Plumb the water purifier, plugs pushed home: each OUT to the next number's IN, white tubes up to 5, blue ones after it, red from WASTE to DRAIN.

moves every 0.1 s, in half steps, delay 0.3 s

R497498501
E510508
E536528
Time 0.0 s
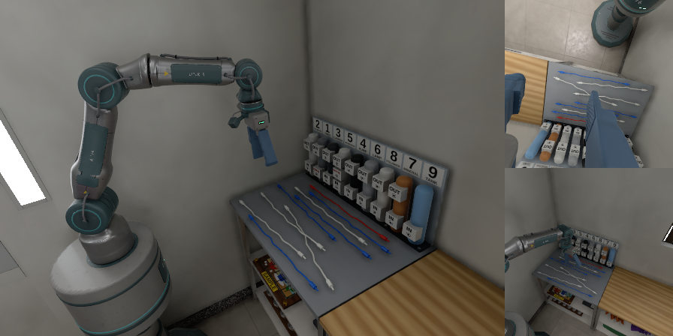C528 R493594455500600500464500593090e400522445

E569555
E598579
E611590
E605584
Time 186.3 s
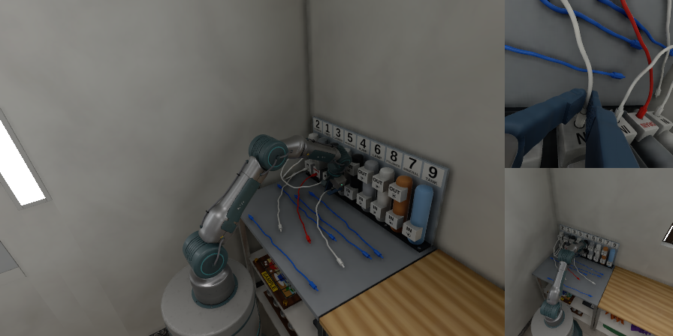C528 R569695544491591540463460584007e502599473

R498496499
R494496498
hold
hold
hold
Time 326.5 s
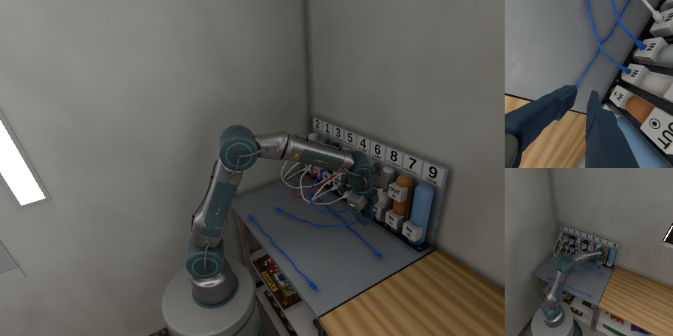C528 R584668457524595518578470555021e480575437

R497498501
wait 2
R499510497498506499500
R505526493498512499500
R511552488500522500500
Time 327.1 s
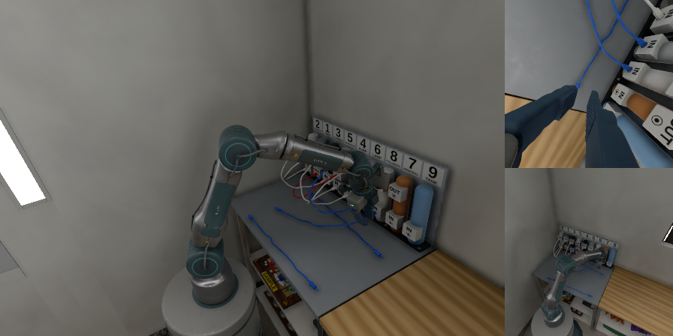C528 R584668456525595518579470554021e479575437

R515572481500530500500
R514584480500530500500
R511580483500524500500
R505560489500514500500
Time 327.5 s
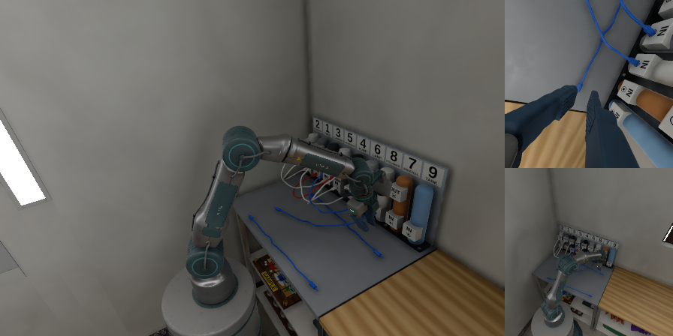C528 R586676454527595514584470544021e482576438

R502538494
R499516497
hold
hold
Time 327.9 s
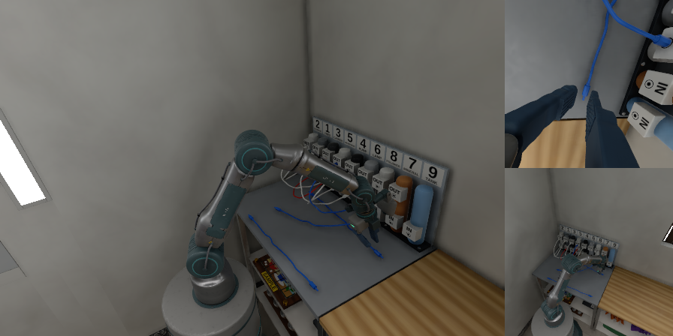C528 R588692451528596511590470531021e490580438

hold
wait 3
R505510508
R512522513
R520538520498500499500
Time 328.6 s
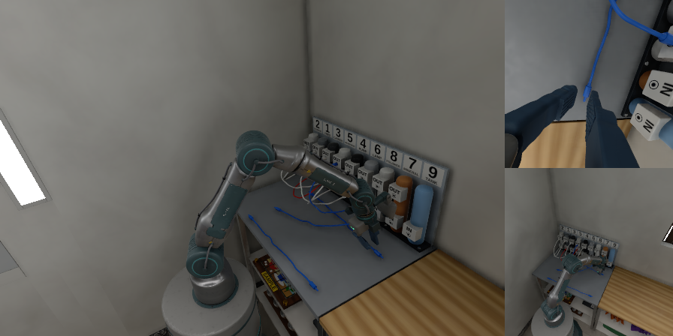C528 R588693451528595511590470532021e491581438

R523542523499500497500
R517544519
R507536509
R501526503
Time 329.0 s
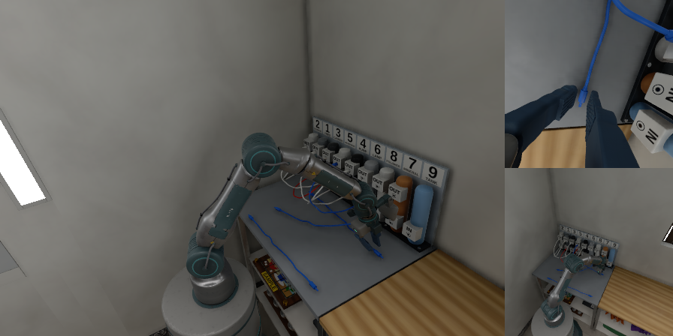C528 R592699454528596510590470532021e495584439

R499518502
R497508501
hold
R497502501500500500496
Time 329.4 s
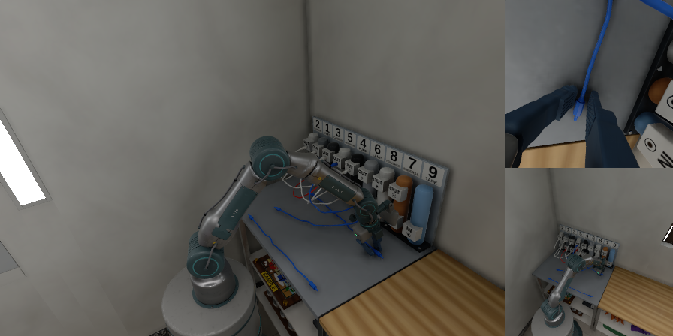C528 R594707456529595510590470532021e500588441

hold
hold
hold
hold
R497502501
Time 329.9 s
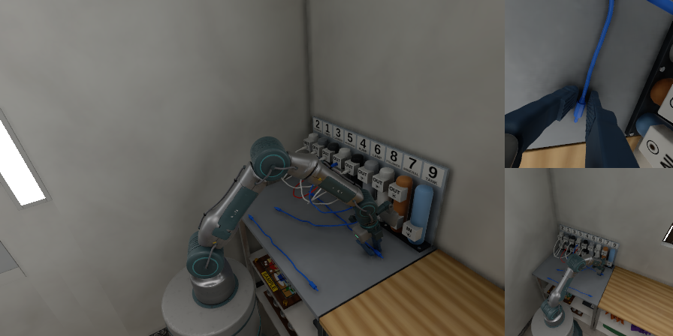C528 R594707456528595510590470532017e501588441

R497506501500500500493
hold
hold
hold
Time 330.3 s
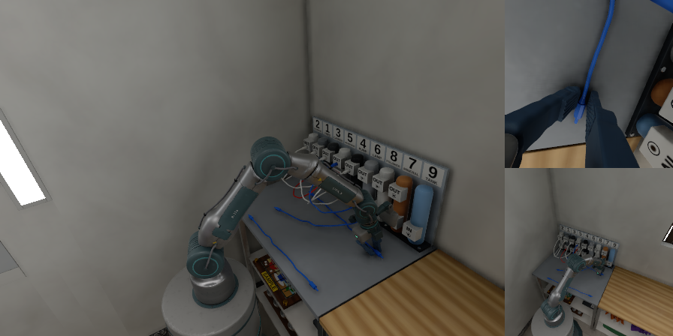C528 R594708456528595510590470532013e501588441

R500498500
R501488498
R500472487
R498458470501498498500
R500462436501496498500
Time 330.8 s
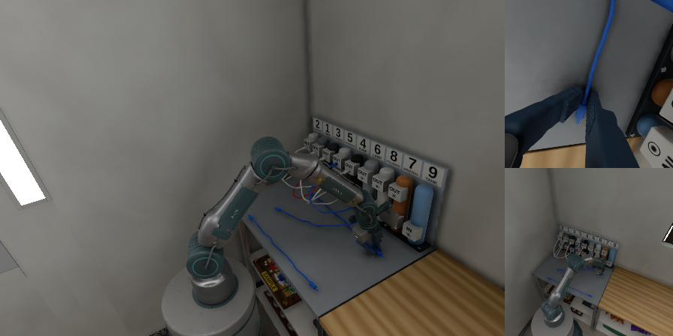C528 R594708456528595510590470532012e501589441

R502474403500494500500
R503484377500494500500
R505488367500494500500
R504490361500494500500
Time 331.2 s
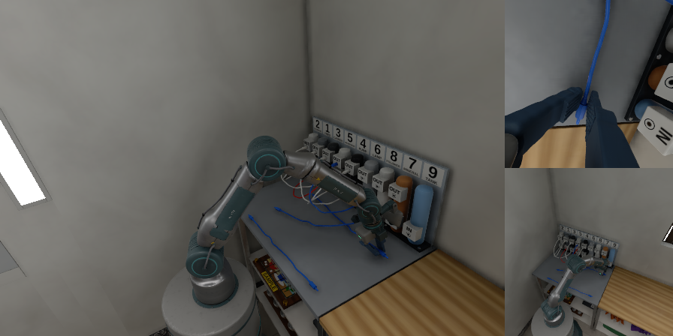C528 R594701446529595511589469533013e498586437

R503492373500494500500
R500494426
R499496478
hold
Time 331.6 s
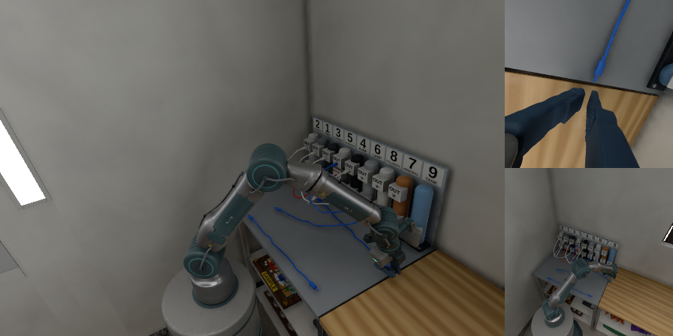C528 R596699418528595513587469538009e499587425

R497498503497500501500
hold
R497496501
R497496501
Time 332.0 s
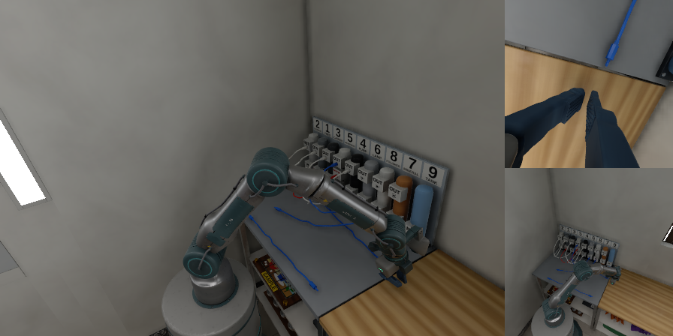C528 R596699412528595513587469539009e499588421

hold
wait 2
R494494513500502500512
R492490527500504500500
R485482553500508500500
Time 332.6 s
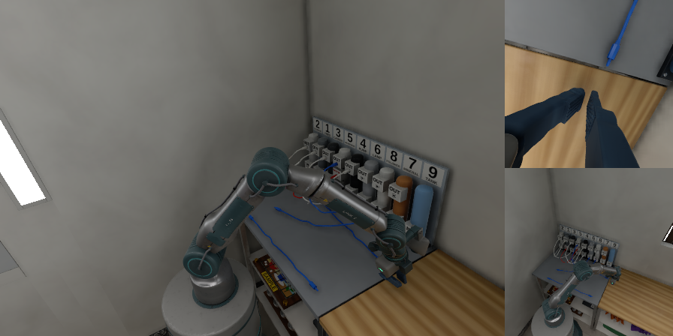C528 R595699412527595512587470539009e499588421

R481478573498510499500
R479476582498512499500
R479478580500510500500
R484484560501508498500
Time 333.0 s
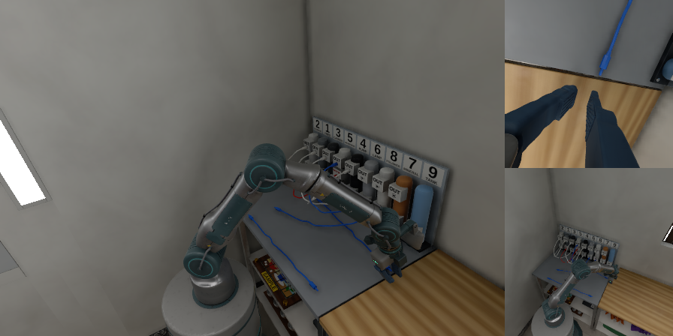C528 R594697420528595511589470535021e497586424

R489488538
R494492519
hold
hold
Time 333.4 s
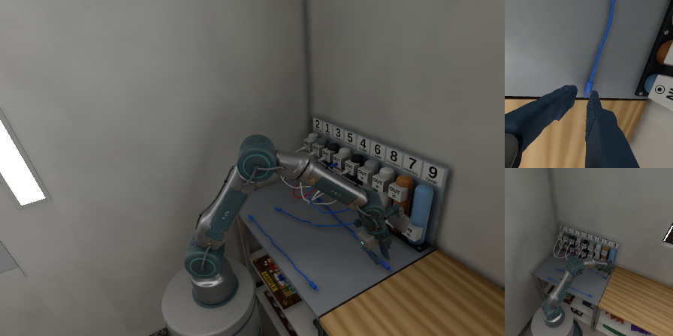C528 R590694434529595509591470529021e492582431

hold
hold
hold
hold
R504510506
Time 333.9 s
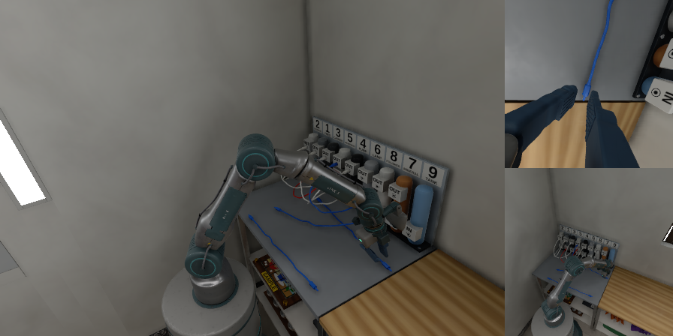C528 R590693436529595509591469529021e491581432

R510524514
R518538521499500502500
R522542522
R515544518
R507538511
R501528504
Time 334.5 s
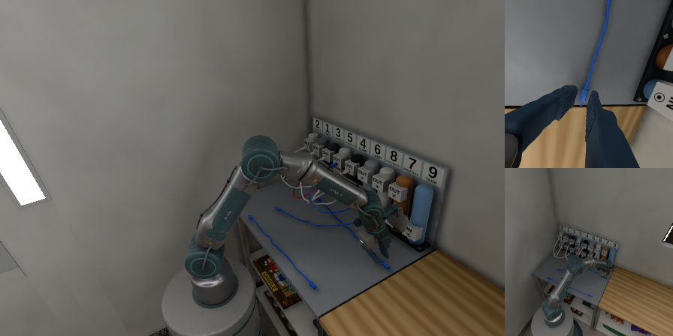C528 R593698438529595509591470529021e496584433

R497518501
R497508501
R497502501500500500496
hold
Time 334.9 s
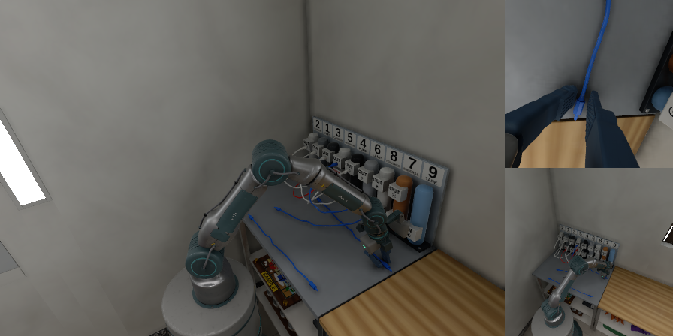C528 R595707440528596509591471529021e501588434

hold
hold
R498500499501500498500
R498502499
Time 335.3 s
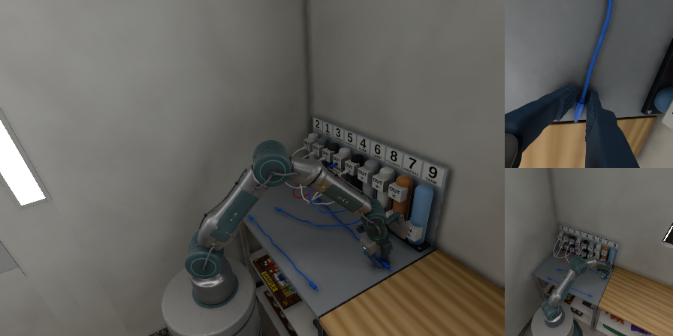C528 R595707440528596509591471529017e502589434

R498506499
hold
R500506500500500500494
hold
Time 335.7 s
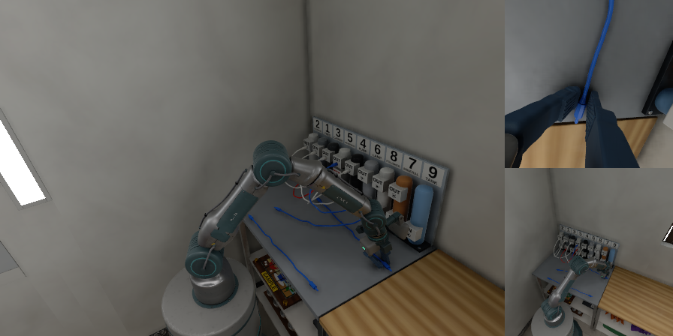C528 R595708440528595509591470529016e502589434

R499506502500500500493
R500506500500500500497
hold
hold
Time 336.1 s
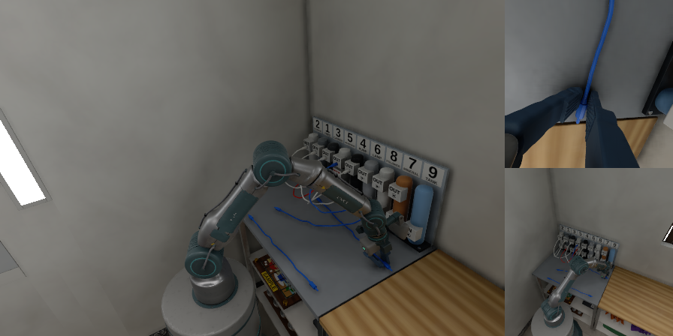C528 R595708440528596509591470529012e502589434

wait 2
R500498500
R501488498
R500472487501498498500
R497458470
R498460436500494500500
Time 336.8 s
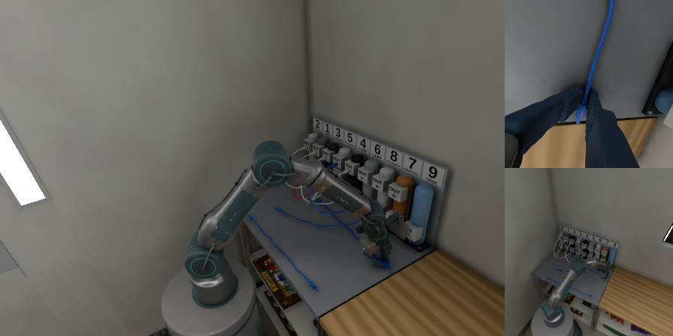C528 R595708440528596509591471529012e502589434

R501472403500492500500
R503482378500490500500
R502486368500488500500
R501484367500488500500
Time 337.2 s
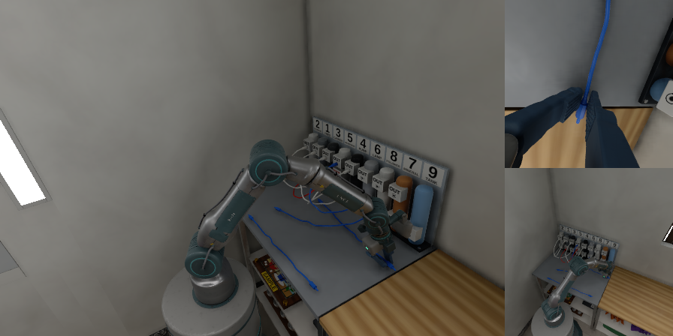C528 R596701434528595510590470531012e499587431

R497480373498488499500
R490460401496486498500
R480434435493486497500
R467400476490484493500
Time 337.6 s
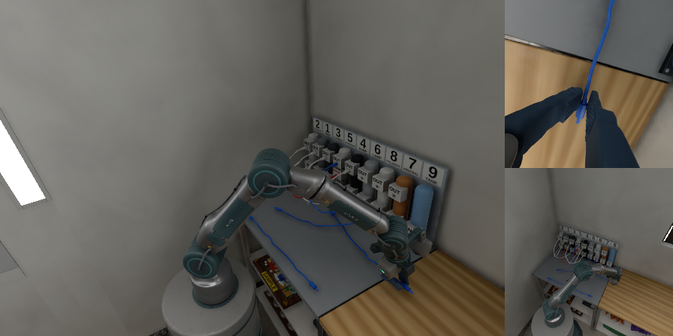C528 R596699407527595513587470538012e500589418

R456380506489482494500
R453368521490480494500
R455368526490480494500
R453370526490480493500
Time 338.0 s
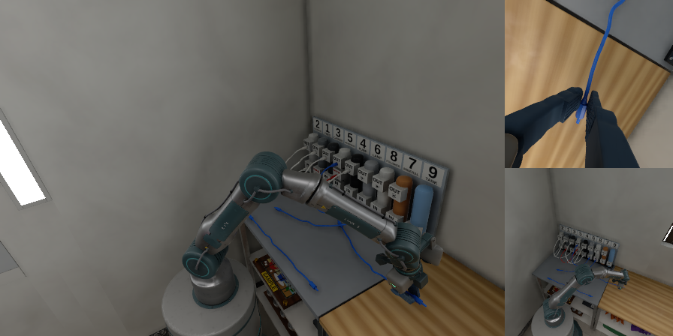C528 R593686392529595512582469549012e493585413

R453368527490480493500
R452368525491480493500
R452368525491480492500
R454368526493480490500
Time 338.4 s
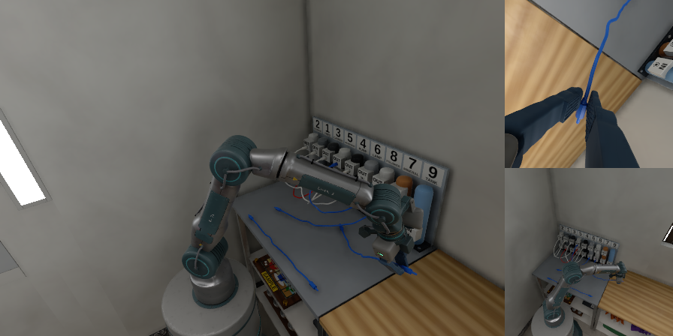C528 R583659396532594509572470562012e476574420

R455368528493480490500
R451380535495484491500
R446398547495488494500
R438432569
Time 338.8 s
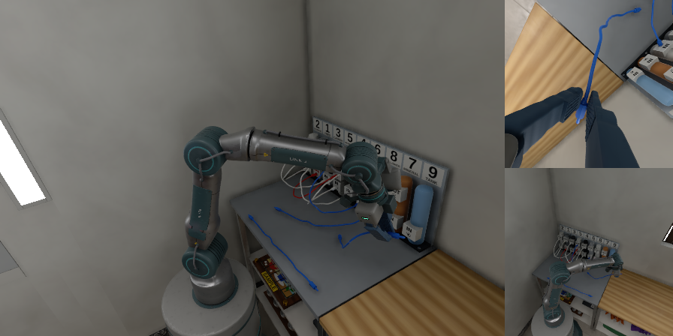C528 R573632401537593507560470574012e460569426

R431462593501502502500
R425488609504508505500
R423498615504510505500
R421502617504512505500
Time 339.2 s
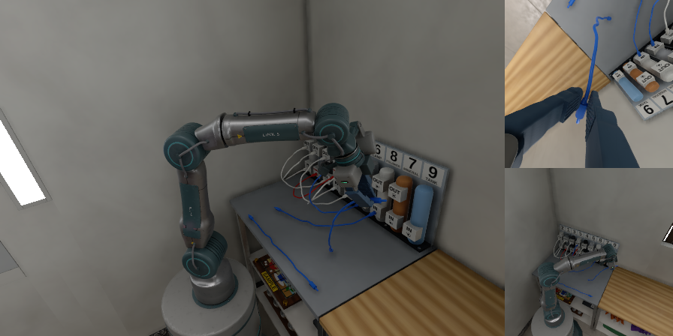C528 R562611411541591507552471580012e446566431

R420502619505512506500
R420504618505512506500
R421504618505512506500
R420504618507510504500
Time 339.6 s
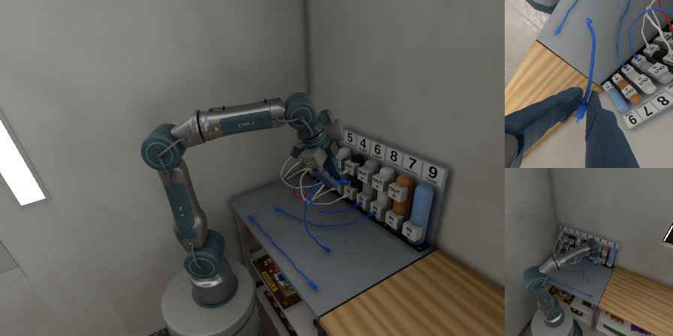C528 R547610435539592506558471576012e429566434

R420504620509510506500
R421504620507512507500
R422504621507512507500
R422504620506510505500
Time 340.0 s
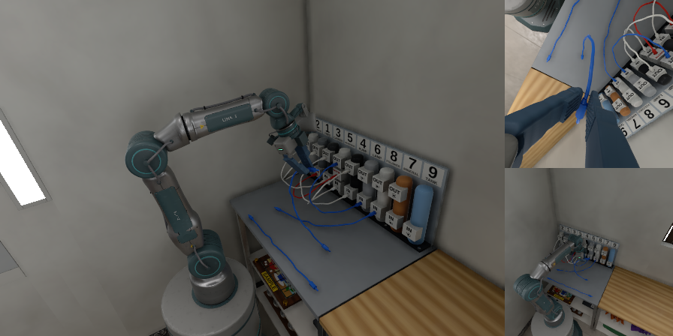C528 R530612459537593505566470569012e419568427

R419504619506510505500
R421506621508512506500
R422506621508512506500
R420506620507510505500
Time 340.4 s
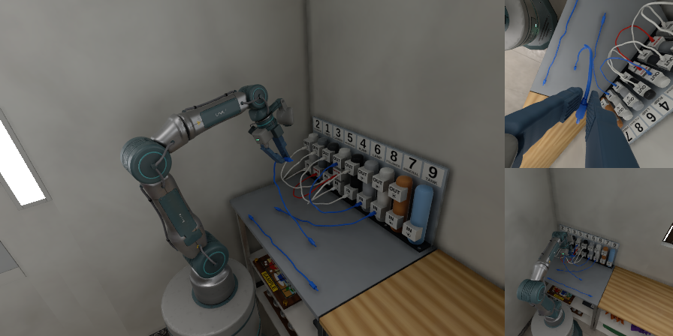C528 R514612483535594505572470562012e422568420

R418506621507510504500
R420504620508512505500
R425504616507510507500
R446500587506504506500
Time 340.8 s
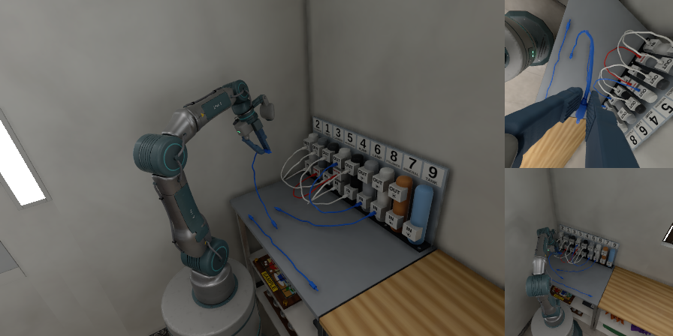C528 R498614508533594506578470555012e432567424

R477496549507496504500
R521486491507482504500
R562476445505472503500
R585472414505466503500
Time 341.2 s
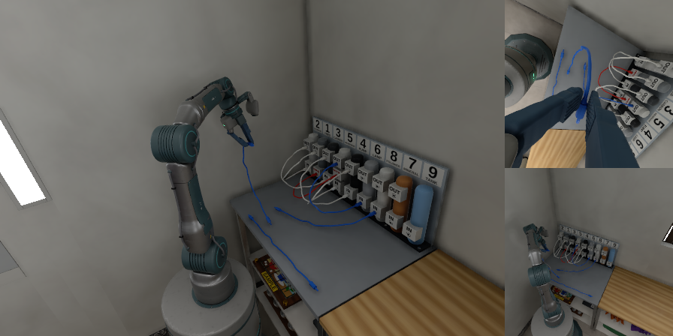C528 R484614531531595507582470549012e439566437

R592474406503462502500
R595480407502462501500
R595494411501464501500
R593522421501468501500
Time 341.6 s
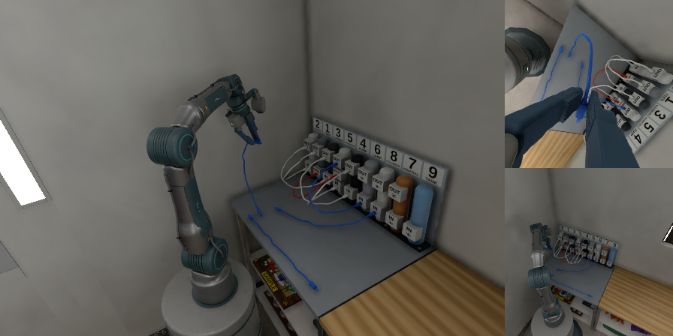C528 R494611523526595515573470561012e436566430

R591552432500472500500
R590576443500476500500
R590590447500478500500
R589596446498478501500
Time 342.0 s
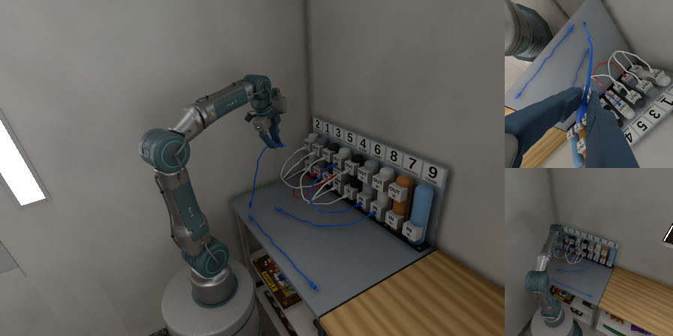C528 R513610505520595523555470578012e432566429

R587596447497476499500
R588596447500476500500
R587596449500476500500
R588596449500478500500
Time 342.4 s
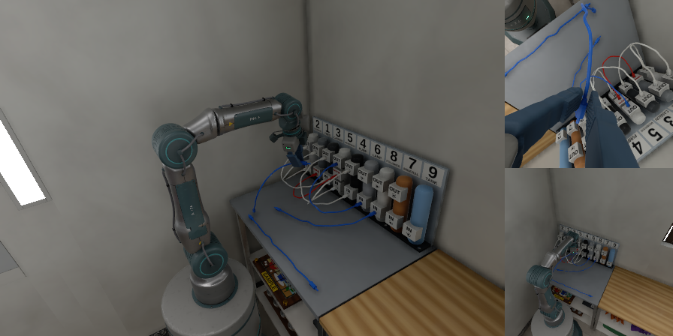C528 R532628494514595527541470586012e439566434

R587594450500478500500
R588596449500478500500
R587596449498476500500
R585594452498476500500
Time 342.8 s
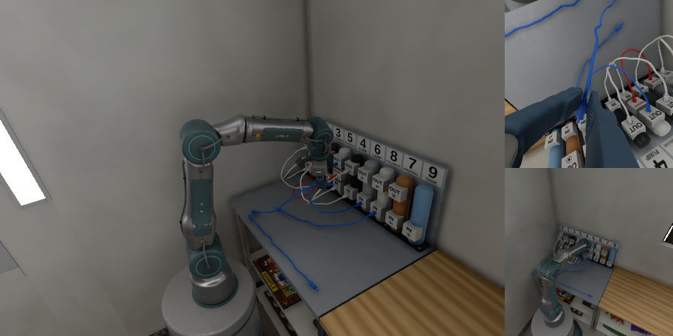C528 R551647483509595529525470592012e456568439

R585592454500474498500
R581588465506466497500
R575580477510456496500
R568572488512450496500
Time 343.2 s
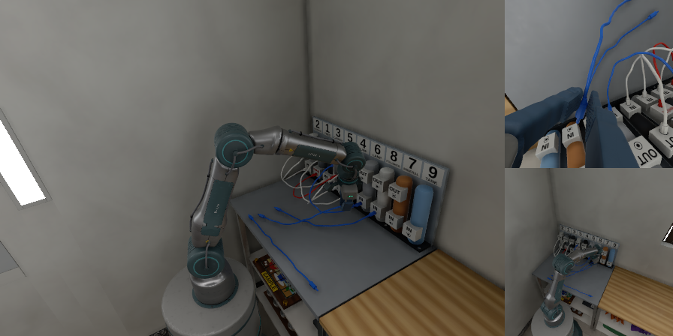C528 R569667473503595530509470595012e479575440

R561562499513450495500
R552550507511462496500
R540536512507476498500
R522518509503488499500
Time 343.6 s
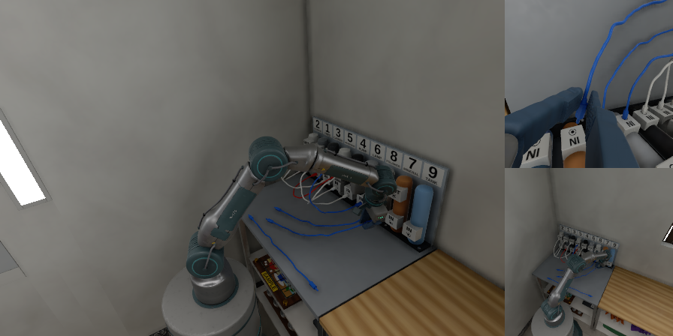C528 R586684467494593535480464591012e502589438

hold
hold
hold
hold
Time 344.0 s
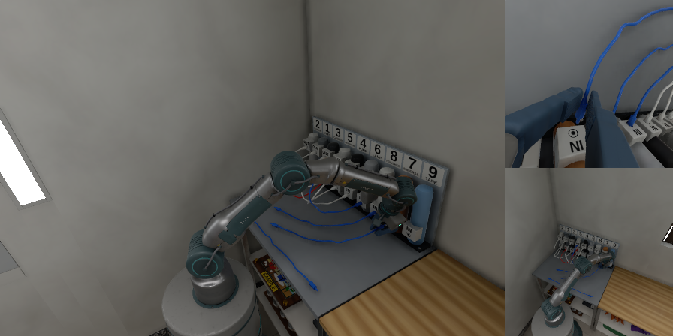C528 R595693468487591539462459583012e515601438

R505502504
R508506506
R507504505
hold
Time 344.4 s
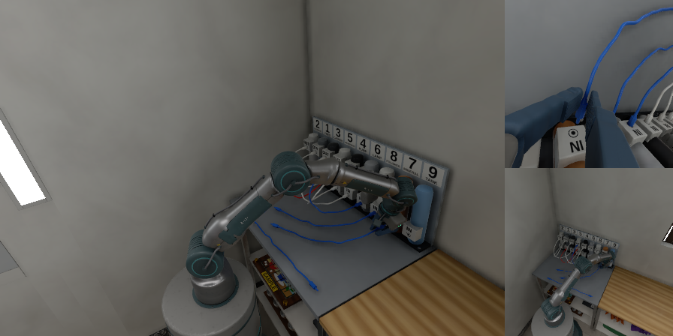C528 R595693468488591539462460583012e514601438

R497496501
hold
hold
hold
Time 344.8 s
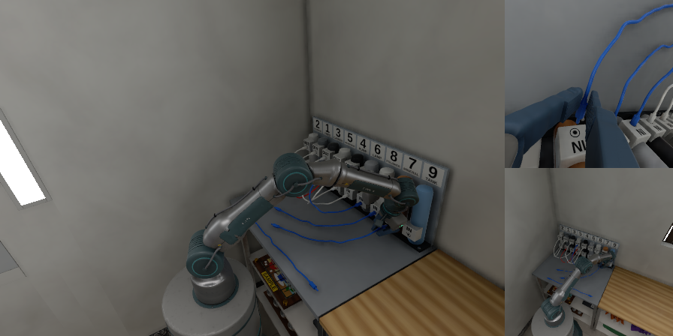C528 R597694469488591539462460583012e516603438

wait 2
R510496507501500498500
R519494511
R519496511
R512498507
R509496504
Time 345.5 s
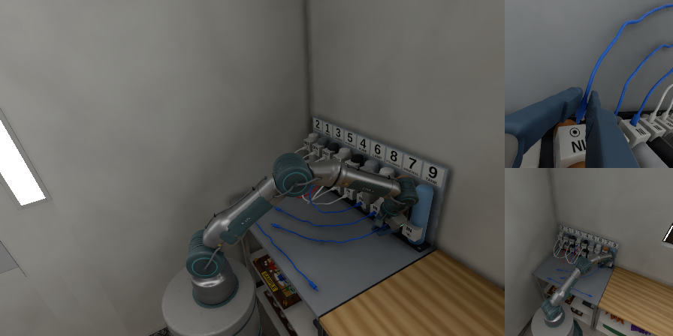C528 R598694469488591539462460583012e516603439

R509496504
R510496507
R510496507
R509496504501500498500
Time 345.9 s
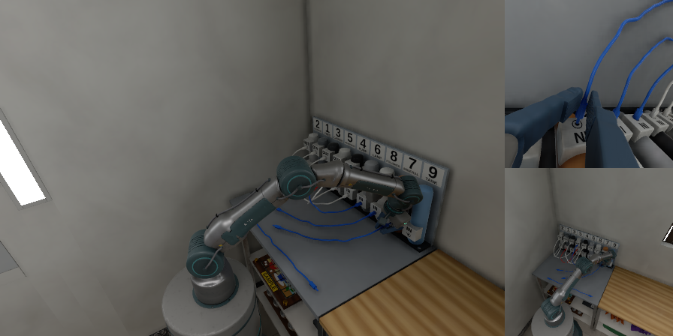C528 R601693471488591539462460583012e519606439

hold
hold
R505496504501500498500
hold
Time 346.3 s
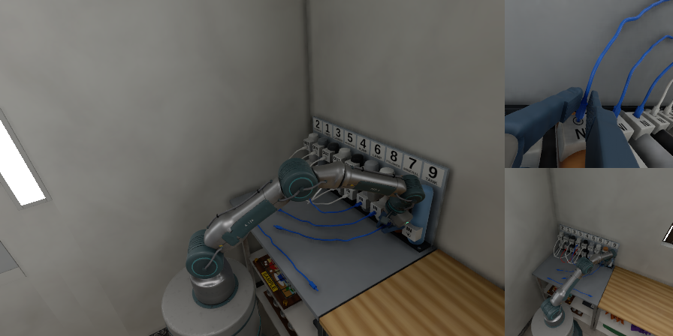C528 R603693472488591539462459583012e520609440

hold
R502496501
hold
hold
R500496500500500500507
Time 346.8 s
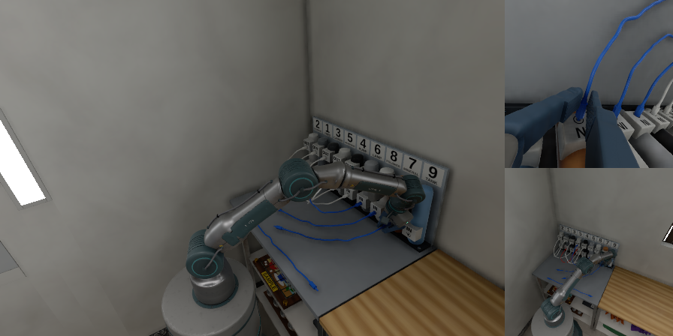C528 R603693472488591539461459583012e520609440

R497496501
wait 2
R489498500501502498500
R483502499502502495500
R479502497503504493500
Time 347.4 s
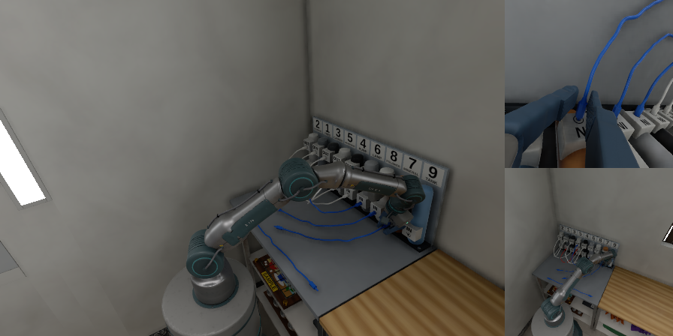C528 R603693472488591540461459583019e520608440

R480504496502504494500
R487504495
R498502495
R504500500
